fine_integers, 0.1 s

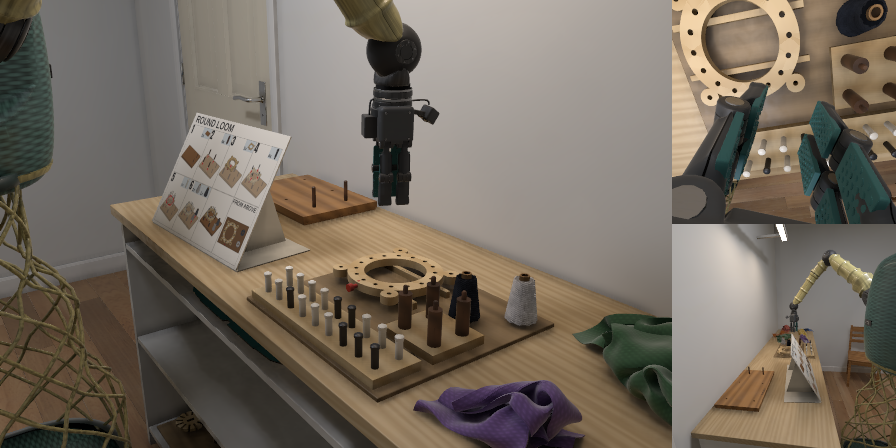R 581 -661 222, 0 1 -100, -47 -88 -1, 38. Base. Camera -97 -1460 521, 55 77 -33, 81 -58 -1
58130,-66134,22190,-30410,7519,50,3814,0,0,0

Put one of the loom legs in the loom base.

58196,-71157,20211,-30376,8076,-23,3814,-1,0,-1
